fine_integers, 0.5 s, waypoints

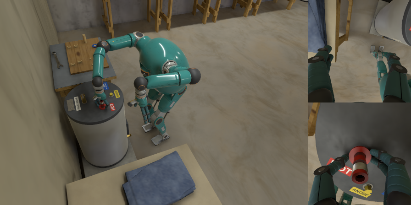R 555 65 819, 1 0 -100, 50 -87 0, 51, tips 0 -35 145, 12 32 146, -12 34 147. L 424 428 1029, 0 0 -100, 0 -100 0, 126, tips 0 75 145, 12 -74 147, -12 -74 147. Base. Camera 819 1160 2001, -38 -57 -73, -85 52 3
55472,6502,81909,30346,8047,102,5075,0,-3461,14538,1152,3210,14629,-1151,3437,14671,42379,42809,102932,31416,-2,12,12610,0,7514,14544,1151,-7406,14654,-1152,-7406,14654,0,0,0

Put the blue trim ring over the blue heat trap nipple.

55476,6512,81954,30350,8048,108,6359,0,-4086,14537,1152,3942,14629,-1152,4005,14671,42377,42784,102936,31416,-3,9,12610,0,7514,14544,1151,-7405,14654,-1151,-7406,14654,-6,-4,-2
